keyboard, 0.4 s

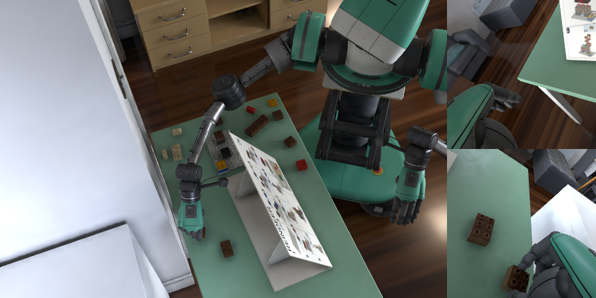R -201 1514 651, 0 100 0, -3 0 -100, 13, tips 15 27 124, 16 67 125, 7 44 66, -10 40 59, -21 40 53. L 393 1396 671, 0 100 0, 28 0 96, 96, tips 15 12 123, 21 -106 124, 4 -106 125, -13 -107 122, -28 -104 102. Base. Camera 1546, -7 84 53, 100 8 0

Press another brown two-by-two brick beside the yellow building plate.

R> d7 r70 w23 q10 x13 middle 0 1 -3 ring -1 2 -2 little 0 1 -2
